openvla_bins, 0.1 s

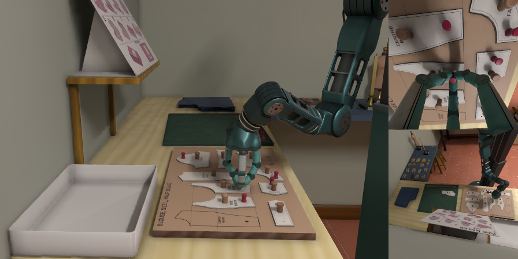R 125 137 1059, -1 96 26, 80 17 -58, 5, tips 0 -12 152, 10 5 151, -8 5 151. Base. Camera 455, 0 -96 -27

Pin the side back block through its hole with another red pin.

128 128 128 128 128 128 0 128 129 127 127 128 127 129 127 127 128 128 128
